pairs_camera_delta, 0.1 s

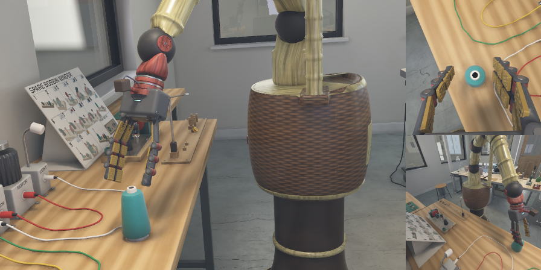R -148 81 952, -18 97 -17, -87 -7 48, 72. Base. Camera 471, -7 -96 -28

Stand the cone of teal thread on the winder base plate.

position x=+0 y=+1 z=+1 | base forward=+0 left=+0 turn_left=+0.0
